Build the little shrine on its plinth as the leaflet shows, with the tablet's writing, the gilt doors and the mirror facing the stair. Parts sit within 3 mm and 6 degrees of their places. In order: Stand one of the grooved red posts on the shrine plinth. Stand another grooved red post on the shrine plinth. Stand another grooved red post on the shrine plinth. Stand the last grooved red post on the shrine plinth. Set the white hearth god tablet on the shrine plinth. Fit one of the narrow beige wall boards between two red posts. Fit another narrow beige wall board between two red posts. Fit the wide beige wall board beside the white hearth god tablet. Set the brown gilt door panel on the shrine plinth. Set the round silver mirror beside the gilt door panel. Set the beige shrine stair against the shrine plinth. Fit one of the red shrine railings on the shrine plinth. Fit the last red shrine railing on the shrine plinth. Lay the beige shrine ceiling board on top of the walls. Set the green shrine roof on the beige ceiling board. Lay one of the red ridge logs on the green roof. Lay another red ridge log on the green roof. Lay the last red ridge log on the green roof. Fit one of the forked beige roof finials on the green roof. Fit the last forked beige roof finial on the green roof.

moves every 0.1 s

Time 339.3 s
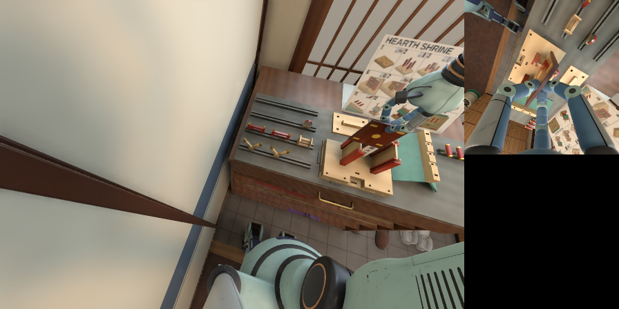C565 R609593317498600496531504595002t500488647i506505645m494504645e566505248

R537497473t501518489i491486491m506486493
R525502481
R514506490
R506505496
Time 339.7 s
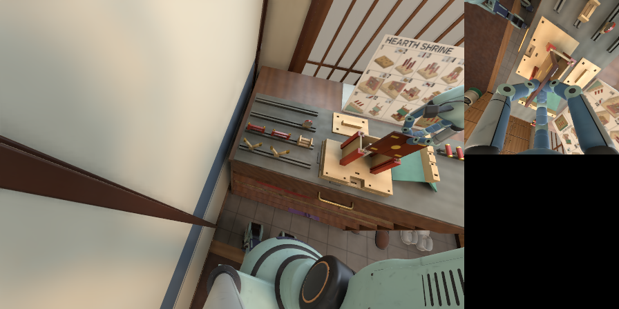C565 R620594308498600496531504595002t500488646i506504645m494504645e568505247

Rt501519489i492486491m505486493
hold
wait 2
R499502500
R499504500500499499500
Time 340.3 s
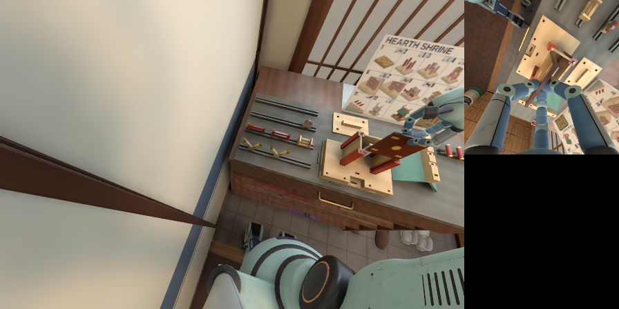C565 R621595308499600496531504595002t500488646i506504645m494504645e568505247

R499505500500499498500
R499504500500499498500
R499504500
R500505500
